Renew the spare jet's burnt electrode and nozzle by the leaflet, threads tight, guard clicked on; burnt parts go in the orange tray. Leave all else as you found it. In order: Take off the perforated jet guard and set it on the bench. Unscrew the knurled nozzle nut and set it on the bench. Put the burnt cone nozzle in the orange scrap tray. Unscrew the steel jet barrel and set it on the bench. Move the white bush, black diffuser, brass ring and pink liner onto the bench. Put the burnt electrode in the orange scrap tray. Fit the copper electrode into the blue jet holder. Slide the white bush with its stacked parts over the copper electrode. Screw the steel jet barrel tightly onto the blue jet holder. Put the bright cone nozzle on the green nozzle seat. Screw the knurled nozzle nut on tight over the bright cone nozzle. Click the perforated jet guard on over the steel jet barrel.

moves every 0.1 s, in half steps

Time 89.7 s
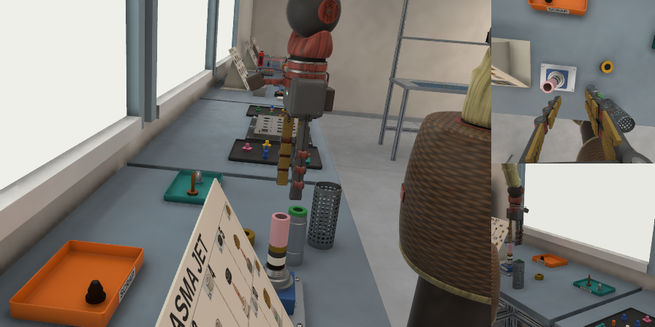C518 R522564419501600501493499600053e583414450

R471488404497488500500
R481518433497488500500
R491546465497490500500
R499570489497492500500
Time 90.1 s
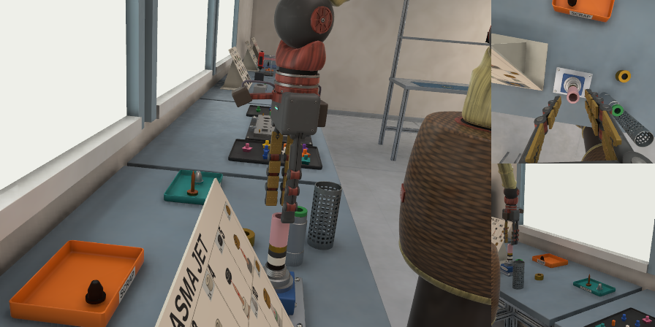C518 R518570407501600501485499599053e578419441

R501582498499492502500
R503580502499494502500
R503568502499494502500
R503548502
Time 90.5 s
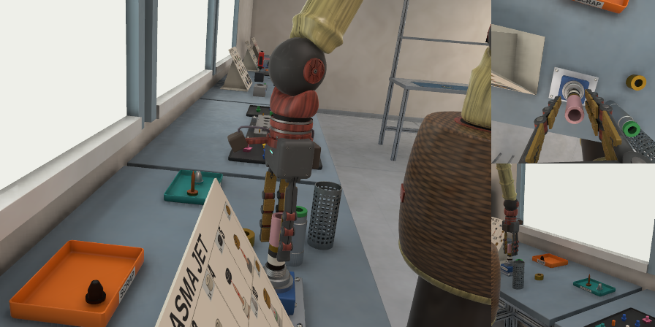C518 R518586407501600501480499598053e571430437

R503530502
R503512502
R503504502
hold
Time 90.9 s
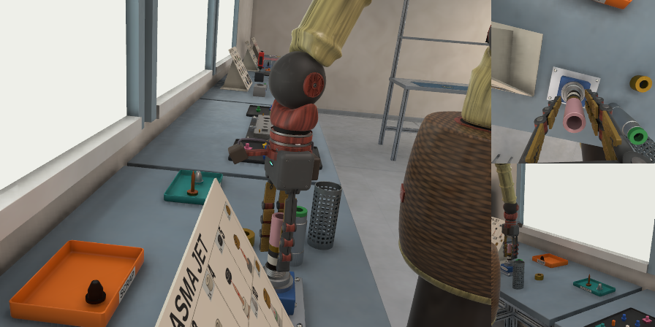C518 R518590407501600501480499598053e569433436

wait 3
R502496501500500500460
R502496501500500500460
R503496502500500500460
hold
hold
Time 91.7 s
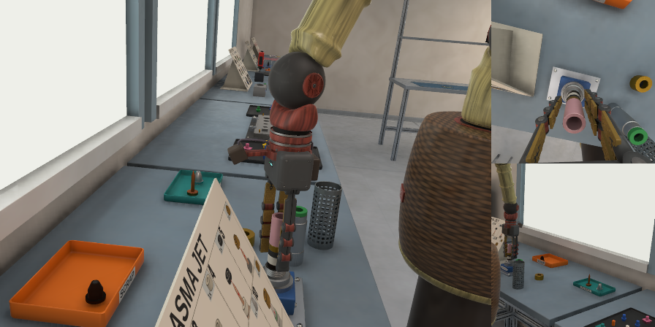C518 R518590407501600501480499598047e569433436

R502496501500500500460
R502496501500500500461
hold
hold
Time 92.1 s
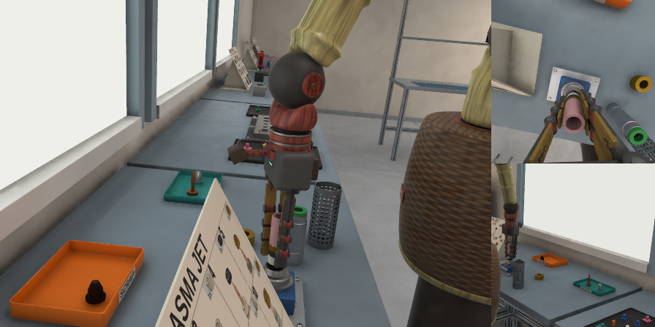C518 R518590407501600501480499598028e569433436

hold
hold
R502486501
R503472500
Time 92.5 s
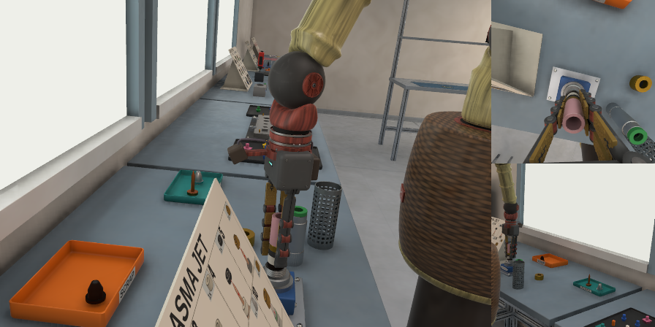C518 R518589407501600501480499598028e569432436

R503446500
R503428502
R503416502
R503420502
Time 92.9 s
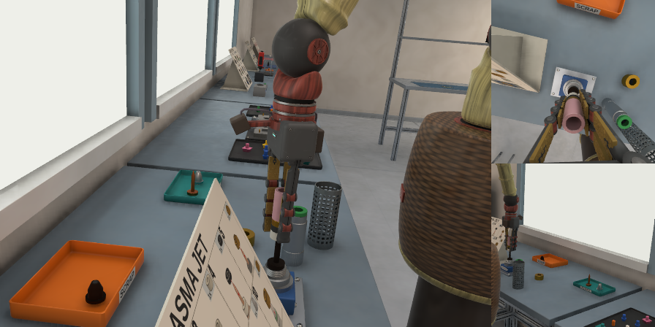C518 R518576407500600501480499598028e575424439

R502440501
R500462500
R502482501
hold
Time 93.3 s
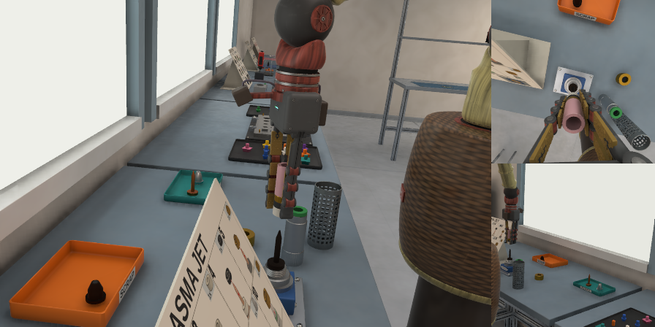C518 R518568407501600501480499598028e578419441

hold
R495496509
R485498519500502500500
R466502534500506500500
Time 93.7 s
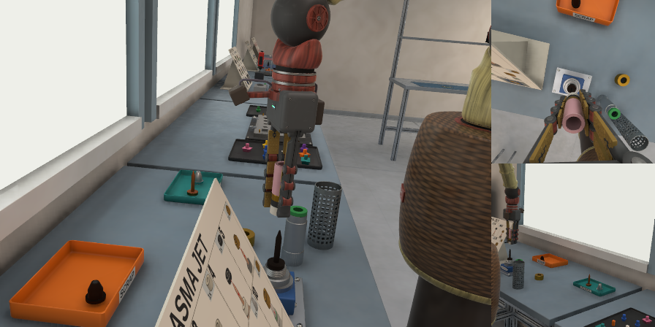C518 R517568409501600501481499598028e577420442

R448510548499508502500
R435522561499510502500
R429536566499512502500
R431552566502512501500
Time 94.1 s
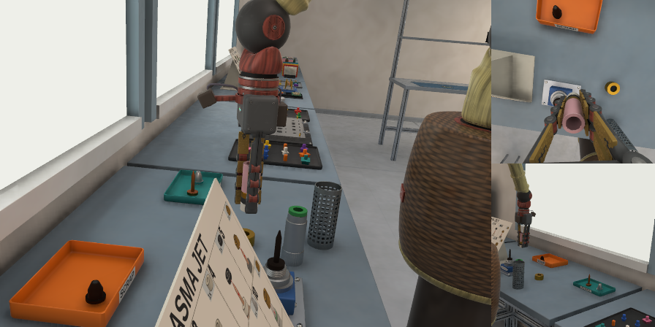C518 R503573420502600500488500599028e568426447

R439564559502512501500
R452576546500514503500
R463580537500514503500
R478580526502512504500
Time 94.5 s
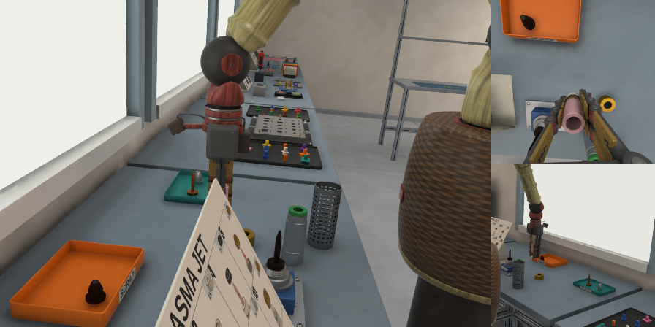C518 R492590430502600500498500600028e555439450

R487574517500510503500
R495564509500508503500
R496554505
R502542501500502503500
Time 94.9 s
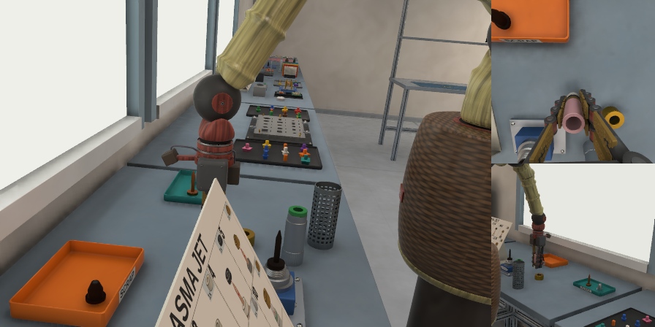C518 R489605433501600501503499600028e549450450

R502530501
R504518501
R503508500500500500500
R503502500
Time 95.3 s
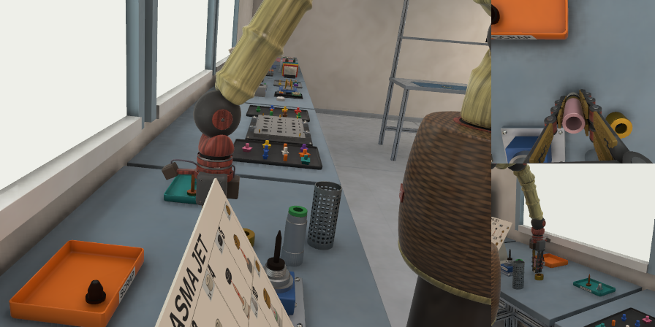C518 R489610433501600501504499600028e548455449

R502498501
hold
hold
R502498501500500500517
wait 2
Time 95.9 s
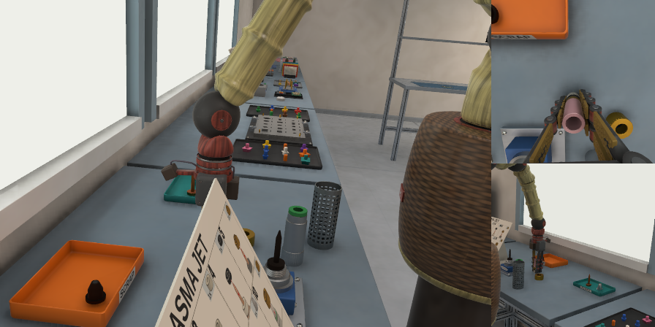C518 R489610433501600501504499600028e547455449

hold
hold
hold
hold
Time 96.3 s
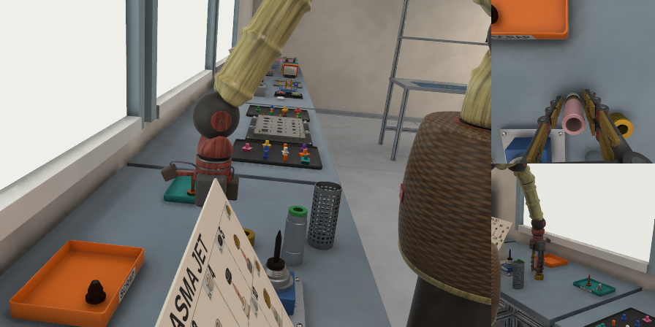C518 R489610433501600501504499600045e547455449

hold
R503490502
R502482501
R502462501
R504440501
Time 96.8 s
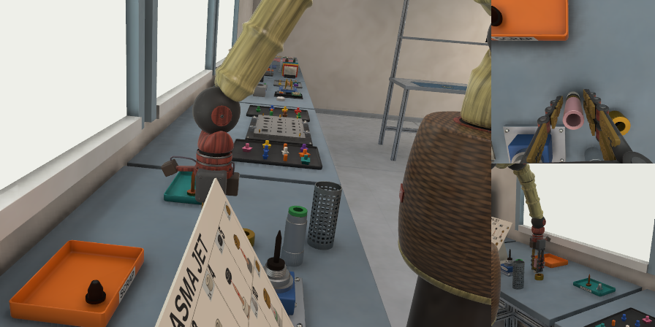C518 R489607433501600501504499600045e548452450

R504420501500498500500
R502412501500496500500
R504408498500494500500
R512408491498492499500
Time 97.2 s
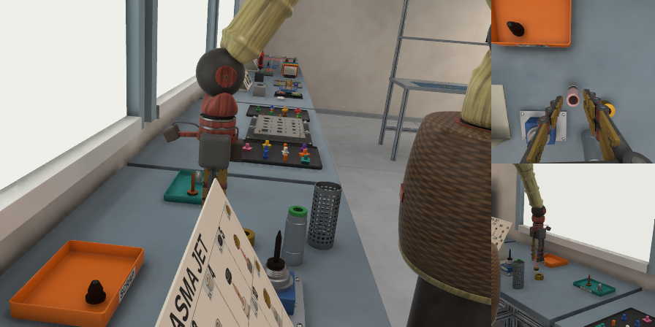C518 R489590433500600501501499600045e555440451

R531412476500490497500
R555418454501490498500
R579430434501490498500
R590446423500490500500
